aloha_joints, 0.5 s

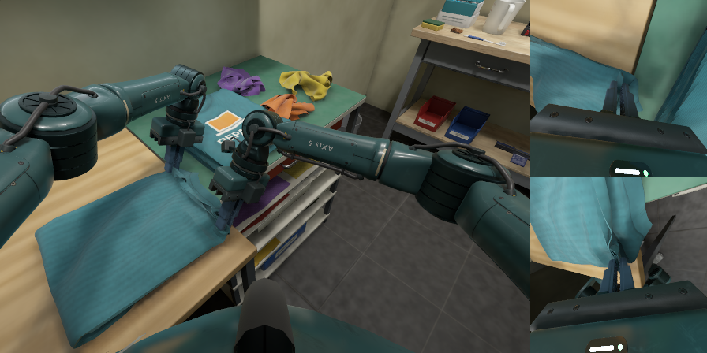R joints 70 9 -82 74 -79 79 16, 411 82 830, -38 39 -84, 58 -61 -54, 7. L joints 85 7 -111 29 -84 99 65, 575 230 831, -30 31 -90, 62 -65 -43, 7. Torso joints 347. Base. Head 0 46. Camera 110 0 1276, 70 0 -72, 0 -100 0
[1.485, 0.127, -1.934, 0.510, -1.473, 1.724, 1.137, 0.07, 1.219, 0.159, -1.432, 1.294, -1.379, 1.375, 0.285, 0.06, 0.347, 0.000, 0.000, 0.000, -0.001, 0.801]

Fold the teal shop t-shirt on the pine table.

[1.506, 0.185, -1.914, 0.619, -1.466, 1.674, 1.188, 0.20, 1.242, 0.153, -1.450, 1.302, -1.406, 1.382, 0.312, 0.21, 0.347, 0.000, 0.000, 0.000, 0.000, 0.804]
